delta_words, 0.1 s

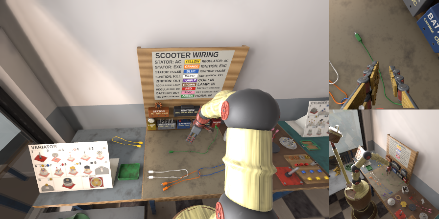R 181 741 554, -19 98 9, 43 0 90, 23. Base. Camera 864, 0 65 76, 100 0 0

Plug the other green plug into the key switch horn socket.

R left 41 down 3 near 12 ccw 10 tipleft 1 B500500500
